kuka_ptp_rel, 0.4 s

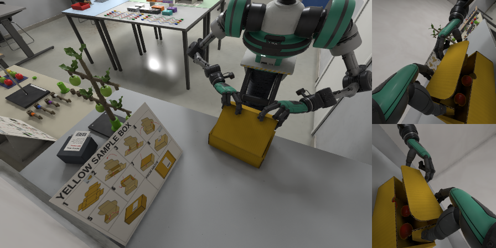R joints 7 46 -21 129 49 -28 -22, 469 -80 932, 58 32 -75, 39 70 59, 78, tips 15 0 125, 24 93 125, 6 93 125, -10 40 66, -22 39 60. L joints 10 43 -17 123 76 -35 -49, 478 82 937, 53 -40 -75, -27 76 -59, 75, tips 15 -3 125, 23 -93 125, 6 -92 125, -10 -41 65, -21 -39 59. Torso joints 253. Base. Camera 1045 14 1497, -57 -33 -75, -44 90 -6

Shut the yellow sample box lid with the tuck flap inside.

R: PTP_REL {A1 11.48, A2 -2.69, A3 -2.15, A4 -0.06, A5 -1.63, A6 -22.44, A7 8.82}
R: GRIP(76.7)
L: PTP_REL {A1 4.77, A2 3.90, A3 1.94, A4 -1.54, A5 5.58, A6 -9.25, A7 3.40}
L: GRIP(70.4)
L: SET_thumb({thumb_x 0.0, thumb_y 3.4, thumb_z -0.9})
L: SET_ring({ring_x 0.1, ring_y 0.1, ring_z -2.6})
L: SET_little({little_x -0.3, little_y -0.5, little_z -2.5})
